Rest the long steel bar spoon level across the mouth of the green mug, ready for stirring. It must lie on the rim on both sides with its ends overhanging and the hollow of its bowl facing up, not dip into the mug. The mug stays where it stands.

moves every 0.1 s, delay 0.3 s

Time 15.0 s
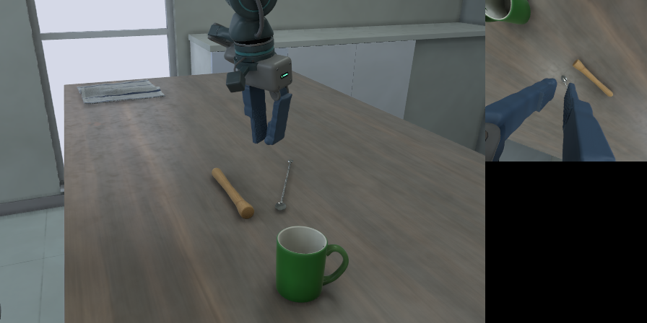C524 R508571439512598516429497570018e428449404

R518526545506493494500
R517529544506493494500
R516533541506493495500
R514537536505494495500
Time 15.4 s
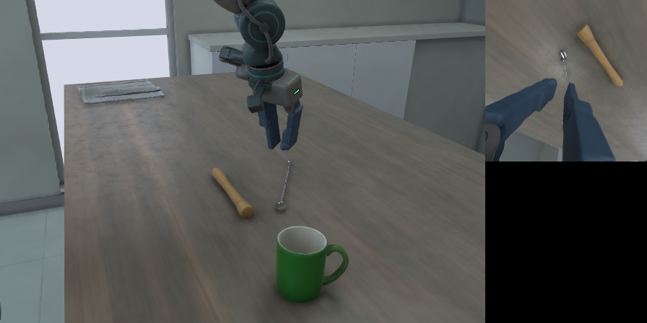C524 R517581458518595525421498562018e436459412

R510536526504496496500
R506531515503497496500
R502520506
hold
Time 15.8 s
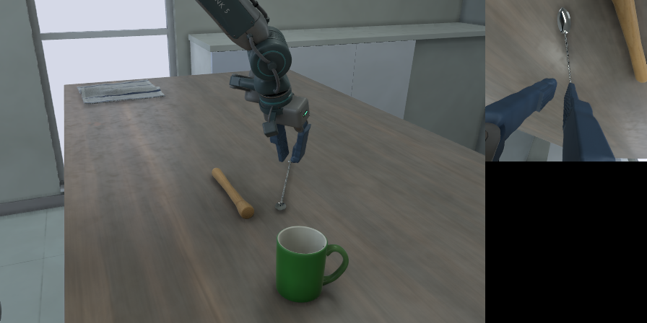C524 R524595474521592533416499554018e443474420

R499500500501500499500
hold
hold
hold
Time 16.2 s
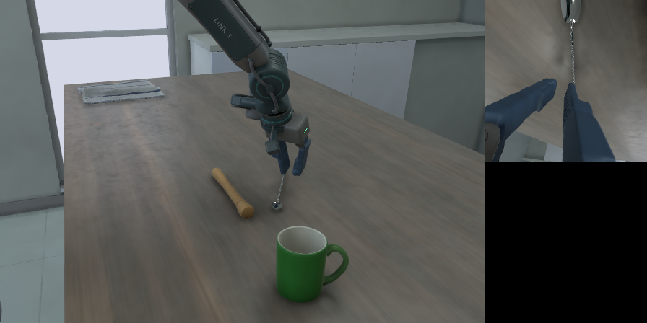C524 R525603476522591535415500553018e446481423

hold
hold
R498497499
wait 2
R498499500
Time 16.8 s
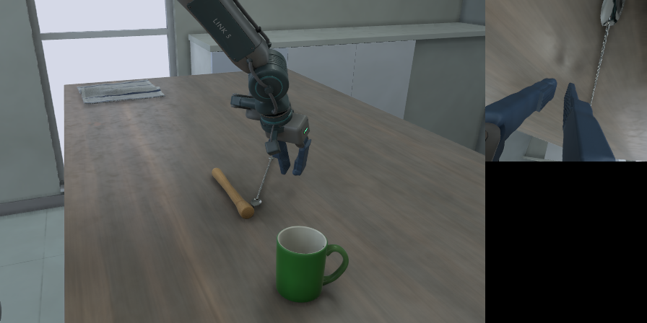C524 R525603476523591536415500553018e446481423

hold
R496500501
R486503507
R477507513
R473510516
R476512513
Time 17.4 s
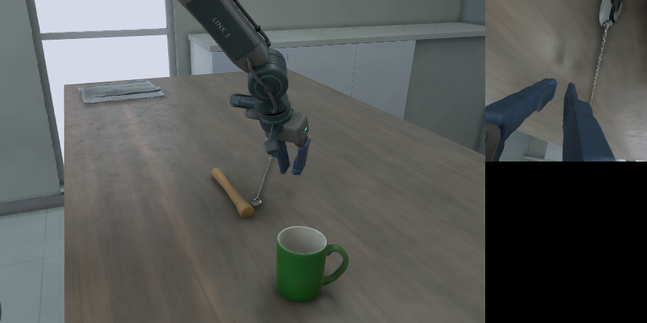C524 R525603476523591536415500553018e446481423

R485511508
R494509502
hold
R499501499
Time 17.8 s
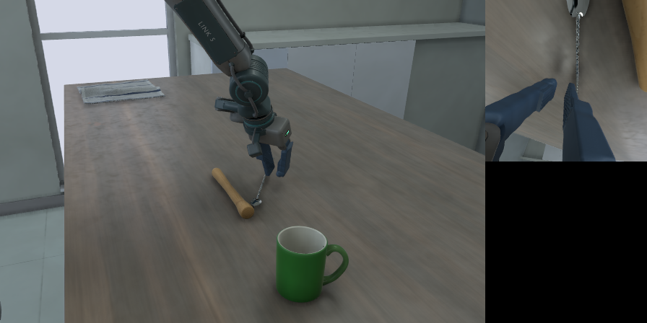C524 R516607482523591536415501553018e443480427

hold
hold
R499501511500500501500
R499502524
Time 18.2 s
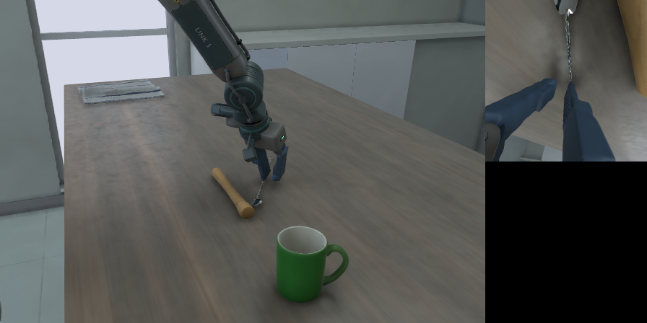C524 R515609483523591536415501553018e444481428

R499502536500499501500
R498502541500499502500
R497502544499500503500
R496502544499500503500
R493502543499500503500
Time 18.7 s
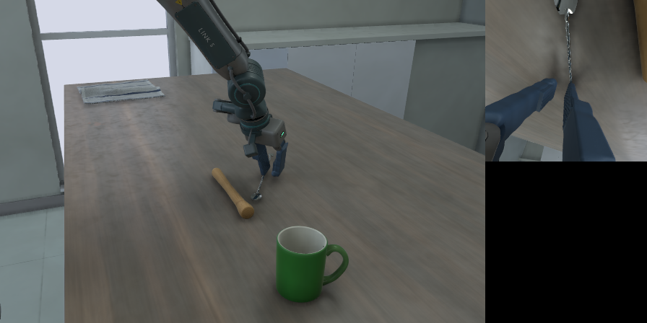C524 R515609491521591536415500552018e443485432

R491502542499500504500
R487502541499500504500
R484503541500499504500
R478503538500499504500
